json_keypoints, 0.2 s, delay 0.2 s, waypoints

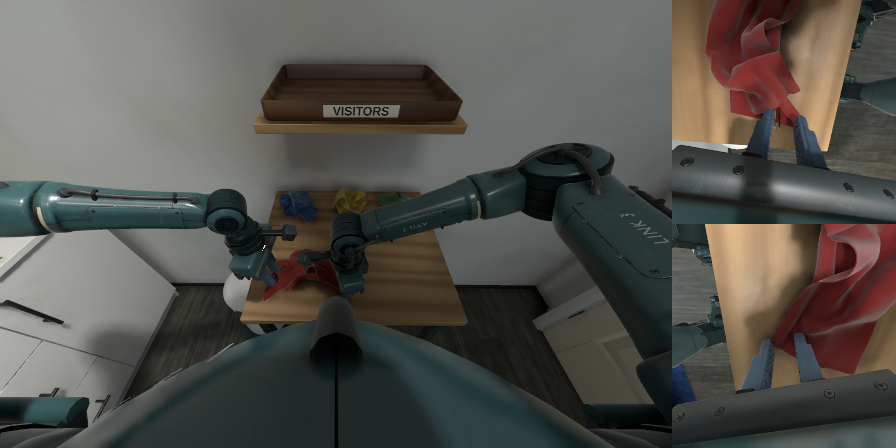R 360 -21 22, 0 0 -100, 97 25 0, 26. L 374 152 64, -1 -15 -99, -99 14 -1, 26. Base. Head 0 48. Camera 108 0 536, 67 0 -74, 0 -100 0
{"right": {"points": [359.4, -21.2, 142.4, 337.7, -26.7, 22.3, 381.9, -15.5, 22.5]}, "left": {"points": [374.8, 170.3, 182.4, 351.5, 155.5, 63.4, 396.6, 149.3, 64.1]}, "base": [0.0, 0.0, 0.000], "head": [0.001, 0.838]}

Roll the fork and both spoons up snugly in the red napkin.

{"right": {"points": [358.5, -22.9, 132.8, 337.5, -27.3, 12.7, 379.7, -16.7, 12.9]}, "left": {"points": [375.4, 169.9, 183.1, 351.7, 155.7, 64.1, 396.8, 149.7, 64.5]}, "base": [-0.2, -0.2, 0.000], "head": [0.003, 0.836]}
